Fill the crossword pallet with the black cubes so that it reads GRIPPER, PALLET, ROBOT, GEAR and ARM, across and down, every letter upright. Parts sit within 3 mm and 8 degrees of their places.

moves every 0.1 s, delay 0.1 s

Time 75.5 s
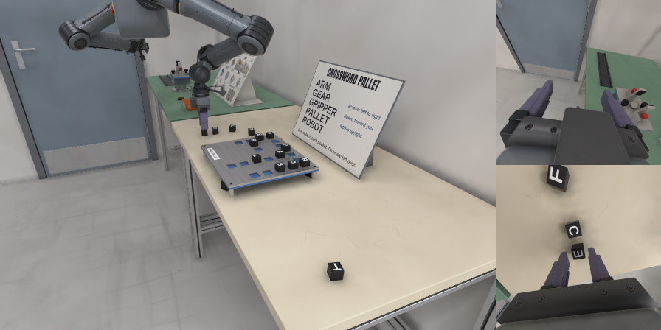C526 R452611566500600500527500404038e505519520 L337554733467542584593501537094e316523608

R500508500
R500515500500501500500
R499514500
R500510500501500500477
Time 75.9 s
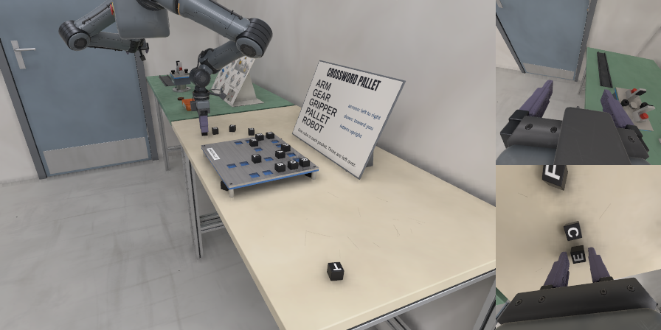C526 R451616566500600500526500404038e504522519 L337554733467542584593501537094e316523608

R501506500
R501502500500500500500
R500500500
hold
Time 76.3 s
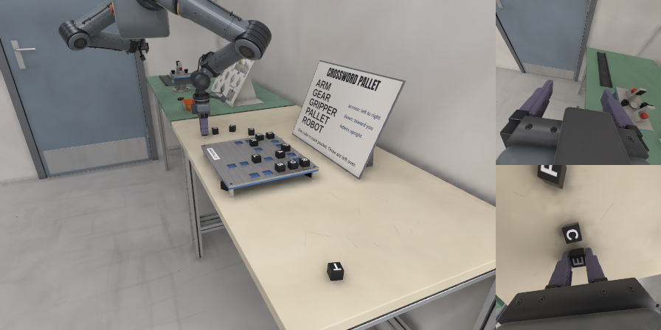C526 R452617566500600500526500404024e503523517 L337554733467542584593501537094e316523608

hold
R501497498500501500500
R505486490500505500500
R511473478500510500500
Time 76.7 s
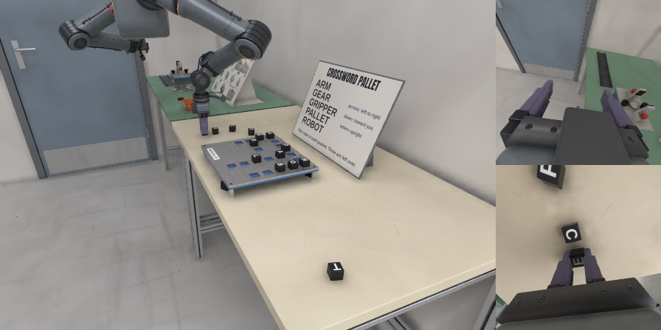C526 R452615564500600500523500403024e504521515 L337554733467542584593501537094e316523608

R518463465500516500500
R522461455500520500500e494457434
R524473450499522501500e478459420
R525488448499524501500e458467415
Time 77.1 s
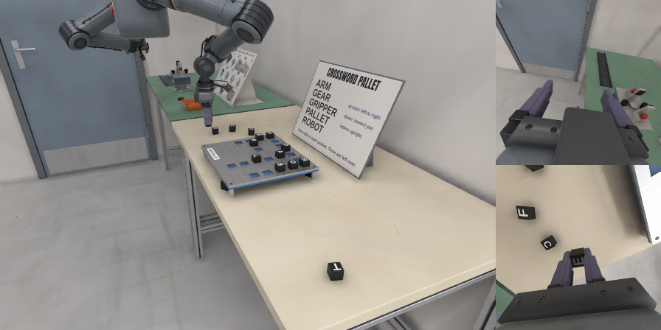C526 R462600545500600500495500400024e500504487 L337554733467542584593500537094e316523608

R525496447500524500500e443470420
R525499447500524499500e437473433
R526500448500524499500e437476448
R526501448500524500500
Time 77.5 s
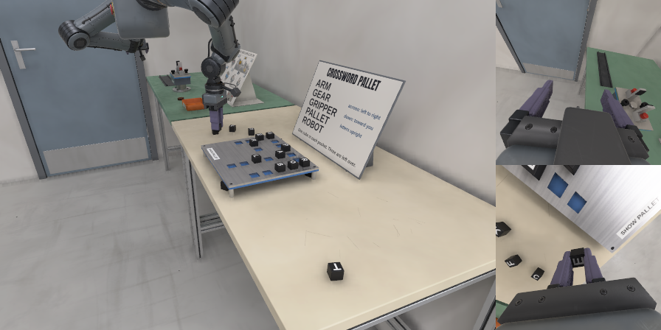C526 R473599522500600500458500409024e473492457 L337554733467542584593500537094e316523608

R526500447500524500500
R526500447500524499500
R526500448500524499500e461489487
R525501448500524500500e469494491
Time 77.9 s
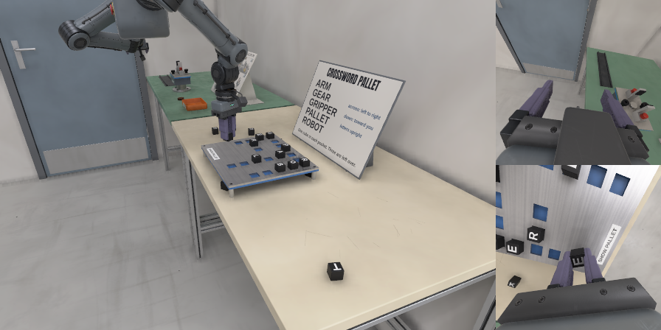C526 R485599495500600501425501434024e452485447 L337554733467542584593501537094e316523608

R525507450500523500500e482497495
R523514453499521500500e495500499
R518515463499517500500
R513513474500513500500
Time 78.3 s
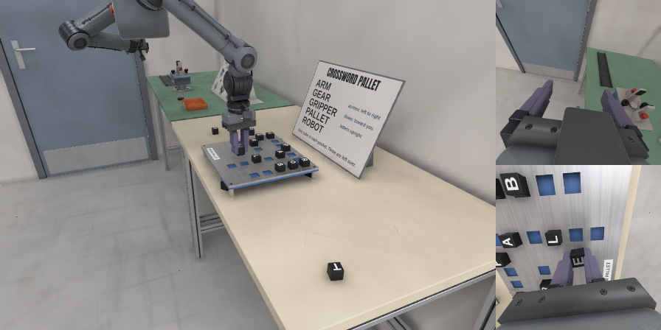C526 R494604476500600500409500459024e448485446 L337554733467542584593501537094e316523608

R507508486500507500500
hold
hold
hold
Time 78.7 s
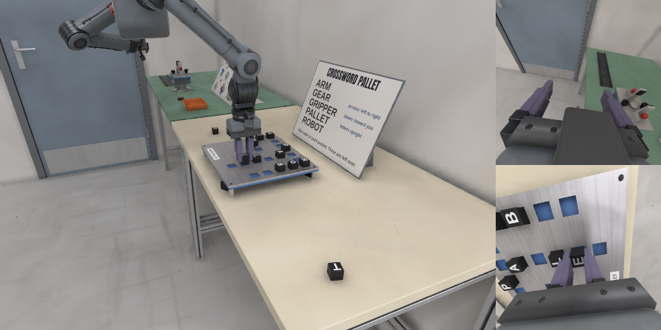C526 R496606474500600500407500463024e449485446 L337554733467542584593501537094e316523608

R499502499
R499504498
R500506499
R500507500500500500514
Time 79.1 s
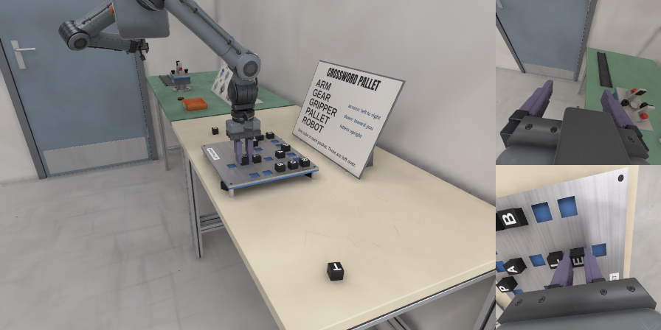C526 R495608474500600500407500463024e450485446 L337554733467542584593501537094e316523608

R500505500500500500507
hold
hold
hold
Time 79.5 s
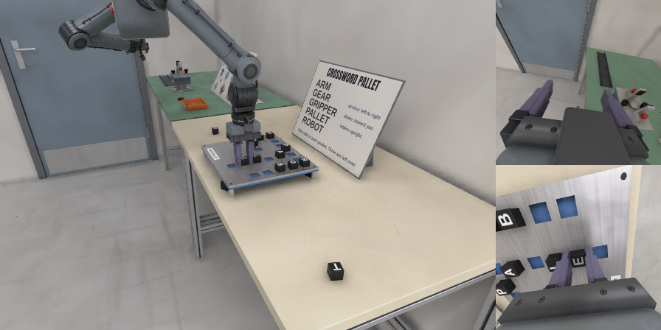C526 R495609474500600500407500463038e451485447 L337554733467542584593501537094e316523608

hold
hold
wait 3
L510509500497504501500e505506497
L522519499495509503500e505507499
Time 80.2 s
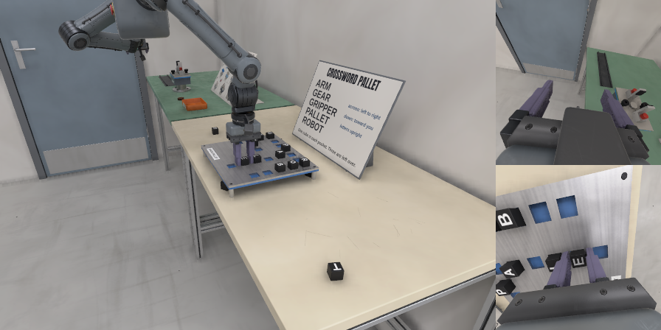C526 R495609474500600500407500463031e451485447 L338554733467543584593501536094e317524608

L535527497493514503500e501503503
L544532495491518504500e499502507
L550535491490520504500e498503508
L553535486491521504500e498503508
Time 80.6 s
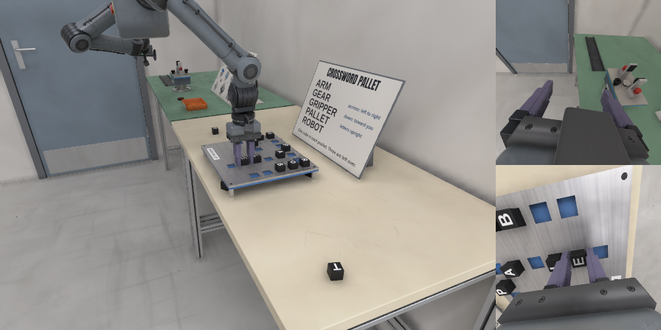C526 R495609474500600500407500463031e451485447 L357569730487553584599511509094e317526610

L554532482492521504500e498503507
L554530478493521503500
L554528474493521502500
L553525471494522501500
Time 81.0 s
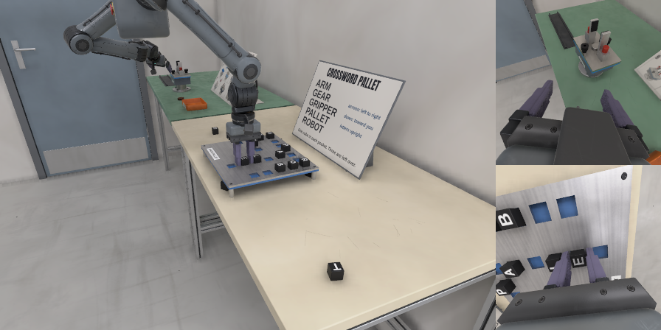C526 R495609474500600500407500463031e451485447 L378581722507561579597515479094e318529612

L552523467495522501500
L550521464496521501500
L550518461496521500500
L548516458496521500500
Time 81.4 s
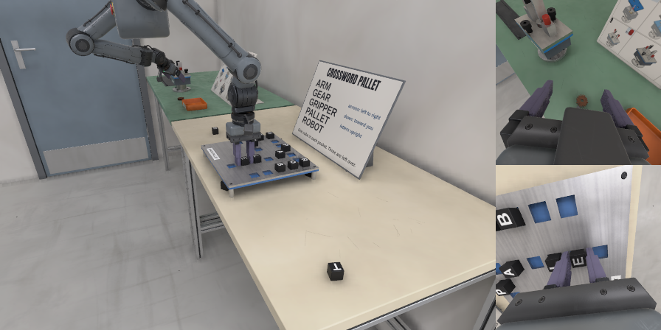C526 R495609474500600500407500463031e451485447 L404592704533567566582514445094e319530613

L545514455497521499500
L543512452498521498500
L540511450498521498500
L539509448498521498500
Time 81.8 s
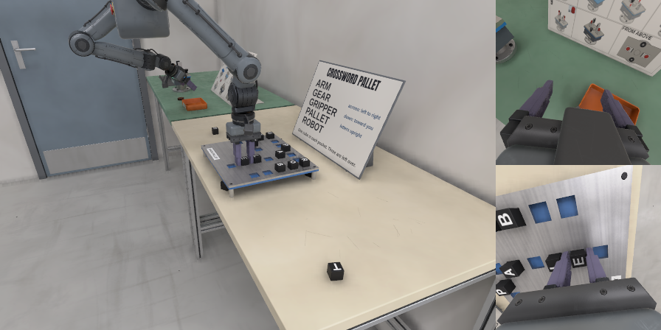C526 R495609474500600500407500463031e451485447 L421597686551568552563511423094e319531614

L536506446499520497500
L532505444499520496500
L528504441499520496500
L526502440499520496500
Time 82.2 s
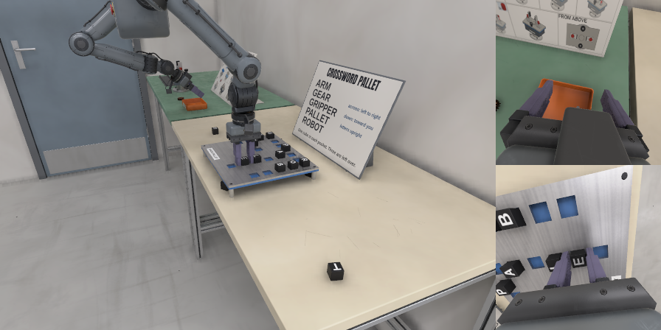C526 R495609474500600500407500463031e451485447 L436600661568566533537508407094e319532615

L523501439499520495500
L519499438499520494500
L514497437499520494500
L511496436500520494500
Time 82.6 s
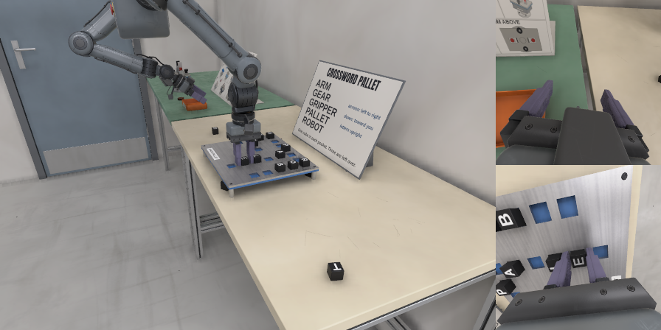C526 R495609474500600500407500463031e451485447 L446600633579560509508505400094e319533618

L507496435500519493500
L503495435499519492500
L498497435499519493500
L494498436499519492500
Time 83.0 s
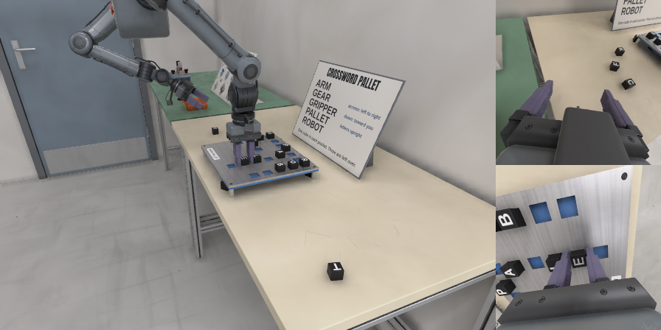C526 R495609474500600500407500463031e451485447 L448598604584551485479506402094e319534621

L489500436499518491500
L484503437498518491500e503507508
L479505439498518491500
L476507441498518491500
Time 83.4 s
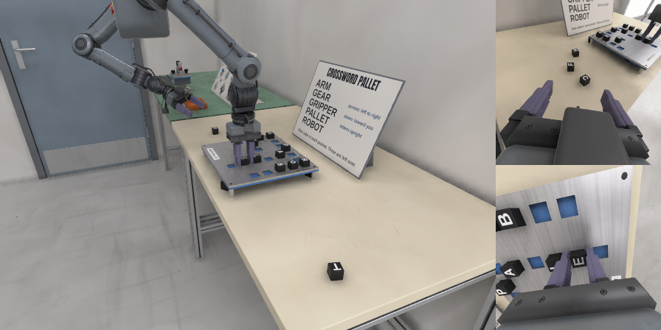C526 R495609474500600500407500463031e451485447 L442598575583540461454508412094e320537625

L471510444498518491500
L467511447498517491500
L464512452497516491500
L464512457497514492500
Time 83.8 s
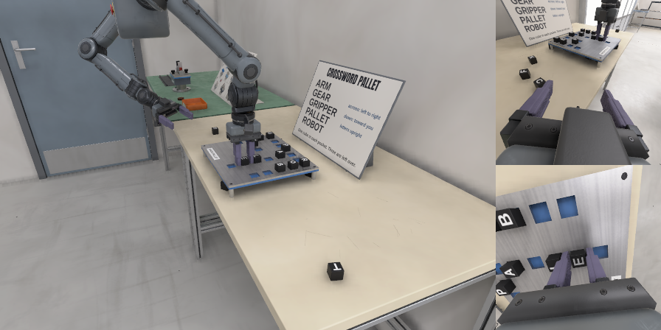C526 R495609474500600500407500463031e451485447 L426603548573525436432515428094e324543630

L470510467497511493500
L477507477498509495500
L487504489499505498500
hold
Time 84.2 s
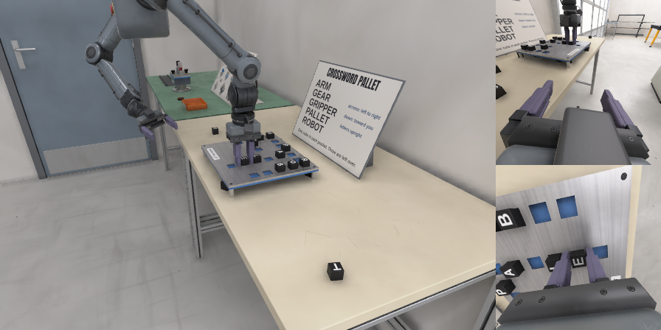C526 R495609474500600500407500463031e451485447 L416607538566518427425518436094e328547632

hold
hold
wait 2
L501501501
hold
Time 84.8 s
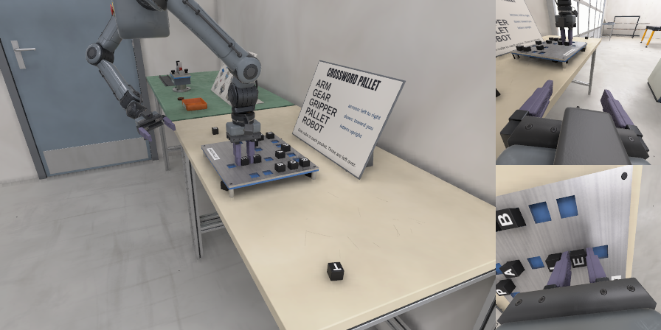C526 R495609474500600500407500463031e451485447 L415607538566517427425518437094e328547632

hold
hold
R500486500
R499471502500498500500
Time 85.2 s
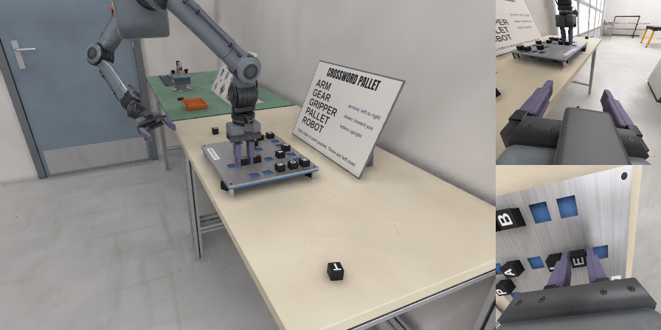C526 R495608474500600500407500463031e449485446 L416607538566518427425518437094e328547632

R497466513500490500500e480497495
R494468526500480500500
R492480541500468500500
R490494552500459501500
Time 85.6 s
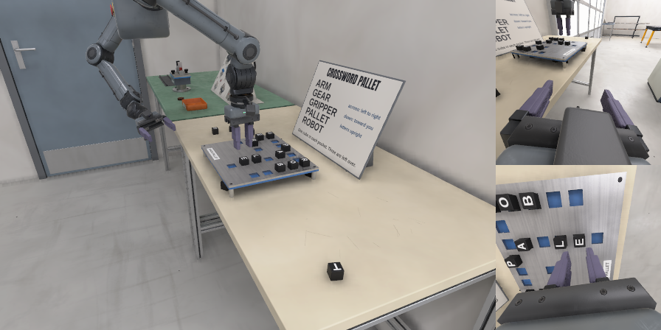C526 R494594482501600500417501444031e445483445 L416607538566518427425518437094e328547632

R488500559500454501500
R486500561500452500500
R485500562500452500500
R485500561500452500500
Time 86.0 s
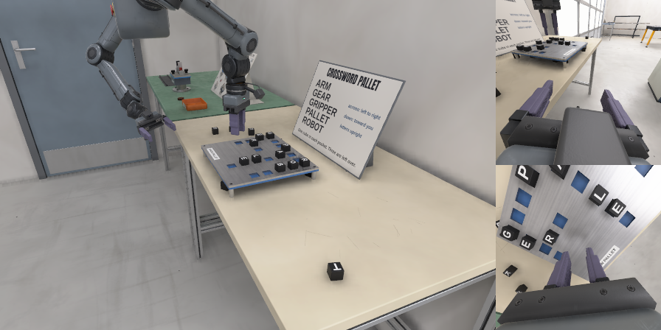C526 R488593508500600500475500403031e464488452 L416607538566518427425518437094e328547632

R485500561500452500500e559515536
R484500561500452500500e562515547
R483500560500451500500e559517557
R481500559500452501500e554516565 L500500500
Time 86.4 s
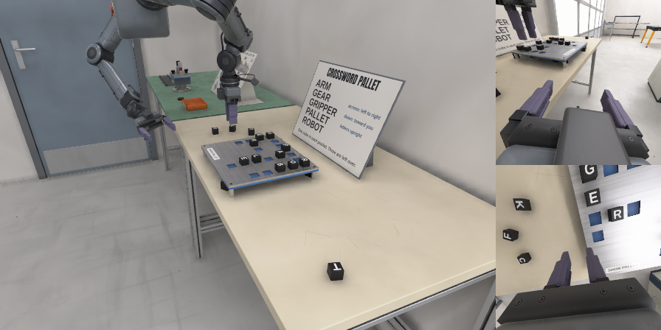C526 R482593535501600500549499413031e491495472 L416607538566518427425518437094e328547632

R480500560500452501500e549514573
R480500559500452500500e539514580
R478500558501453500500e530505583
R477500557500453501500e522497586
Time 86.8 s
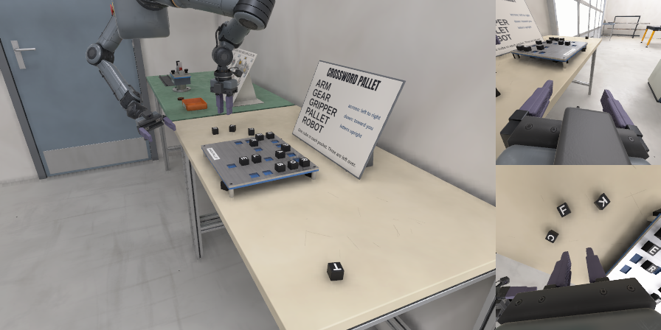C526 R472593565500600500598500478031e509500507 L416607538566518427425518437094e328547632

R477499556500453500500e513488589
R475500557500452500500e503489586
R474500557500452500500e493487582
R472499557500452501500e485484577
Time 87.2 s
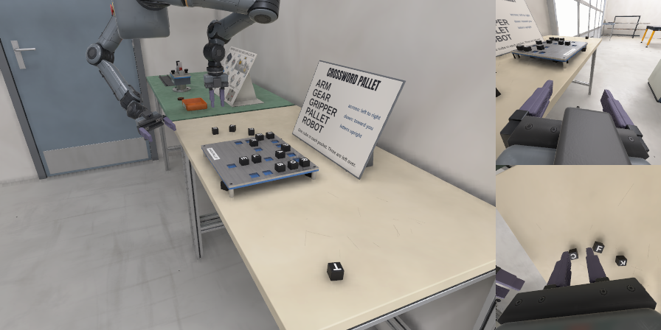C526 R463593587500600499591500542031e511495546 L416607538566518427425518437094e328547632

R473499556500451501500e478485570
R472500556501451500500e474491561
R472500554501454500500e471496553
R474501550500457500500e471502544
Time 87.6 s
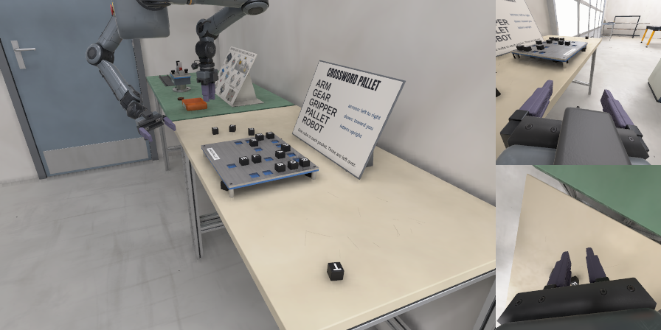C526 R450593612500600500538500593031e500491575 L416607538566518427425518437094e328547632

R479509541500464500500e473509534
R484518530500473501500e477511525
R491514516501485500500e487504514
R498505505501495500500e496502504
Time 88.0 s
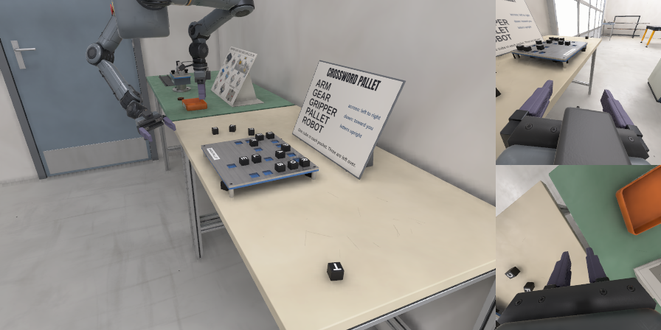C526 R442598629500600499490501599031e490494587 L416607538566518427425518437094e328547632

Re501501499
hold
hold
B501504509
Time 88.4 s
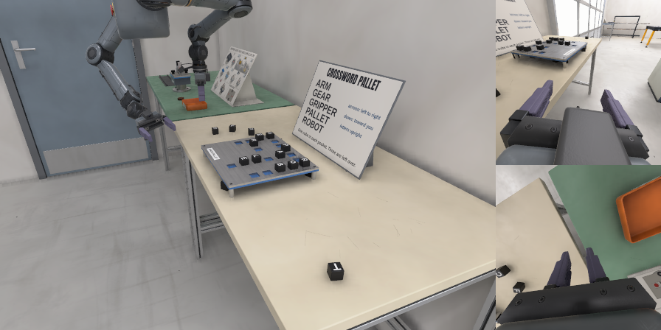C526 R442599629500600500488500599031e490494587 L416607538566518427425518437094e328547632

B502510525
B502517542
B502522554
B501524559
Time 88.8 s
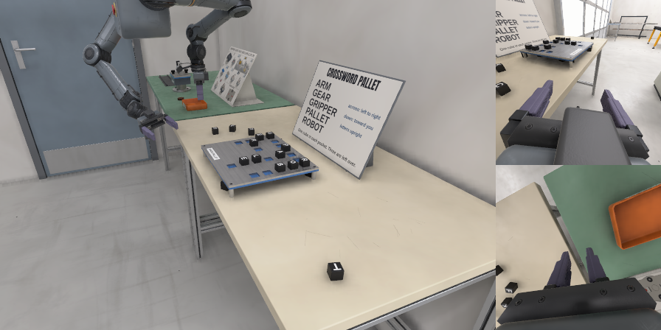C526 R436599638500600500479500598031e487494604 L419607545572517433431518430094e321547630

B501522556
B502518546
B501512531
B500505513
